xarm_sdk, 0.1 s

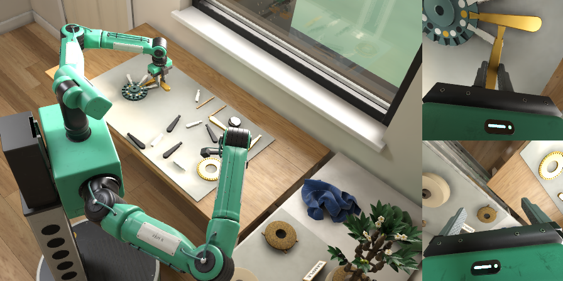R 478 -280 1111, 1 0 -100, 22 98 1, 110. L 500 533 851, 2 1 -100, 94 33 2, 20. Base. Camera 13 -1039 2317, 29 59 -75, 92 -38 6
right.set_servo_cartesian([477.6, -280.4, 1110.7, 179.6, 0.4, 167.2])
right.set_gripper_position(850)
left.set_servo_cartesian([500.2, 533.3, 851.4, 179.0, -0.3, 109.5])
left.set_gripper_position(157)
base.move(0.0, 0.0, 0.0)

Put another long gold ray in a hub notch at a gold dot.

right.set_servo_cartesian([477.4, -280.4, 1110.7, 179.6, 0.4, 167.2])
left.set_servo_cartesian([457.8, 489.2, 848.5, 179.5, 0.0, 111.7])
left.set_gripper_position(82)
